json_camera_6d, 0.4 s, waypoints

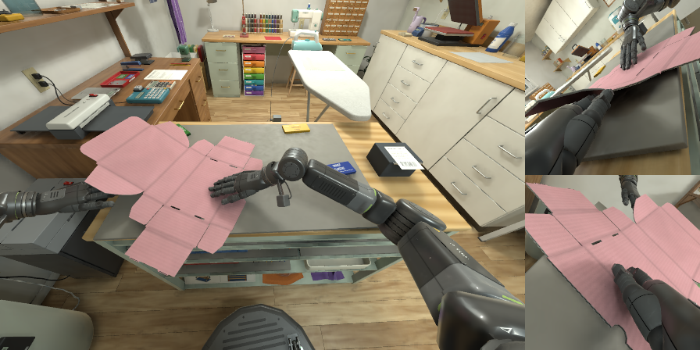R -62 88 575, -20 64 74, -98 -19 -10, 31, tips 55 104 74, 27 144 96, 4 157 98, -17 146 96, -39 121 88. L -450 105 517, 32 46 83, -79 61 -4, 29, tips 55 -104 75, 26 -142 99, 5 -153 103, -18 -145 97, -40 -121 88. Base. Head -9 39. Camera 468, 3 -67 -74
{"right": {"position": [-0.062, 0.088, 0.575], "rotation": [-0.079, 0.744, -0.664, -0.977, -0.190, -0.096], "gripper": 0.031, "thumb": [0.055, 0.104, 0.074], "index": [0.027, 0.144, 0.096], "middle": [0.004, 0.157, 0.098], "ring": [-0.017, 0.146, 0.096], "little": [-0.039, 0.121, 0.088]}, "left": {"position": [-0.450, 0.105, 0.517], "rotation": [0.524, 0.642, -0.560, -0.790, 0.612, -0.039], "gripper": 0.029, "thumb": [0.055, -0.104, 0.075], "index": [0.026, -0.142, 0.099], "middle": [0.005, -0.153, 0.103], "ring": [-0.018, -0.145, 0.097], "little": [-0.040, -0.121, 0.088]}, "base": [0.000, 0.000, 0.000], "head": [-0.159, 0.677]}

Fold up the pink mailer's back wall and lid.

{"right": {"position": [-0.061, 0.095, 0.580], "rotation": [-0.071, 0.739, -0.670, -0.985, -0.160, -0.072], "gripper": 0.029, "thumb": [0.055, 0.104, 0.074], "index": [0.028, 0.142, 0.098], "middle": [0.007, 0.154, 0.098], "ring": [-0.017, 0.143, 0.099], "little": [-0.040, 0.123, 0.085]}, "left": {"position": [-0.390, 0.063, 0.530], "rotation": [0.323, 0.708, -0.628, -0.927, 0.371, -0.059], "gripper": 0.032, "thumb": [0.055, -0.104, 0.075], "index": [0.027, -0.146, 0.094], "middle": [0.005, -0.156, 0.098], "ring": [-0.018, -0.144, 0.098], "little": [-0.040, -0.122, 0.086]}, "base": [0.000, 0.000, 0.000], "head": [-0.159, 0.677]}
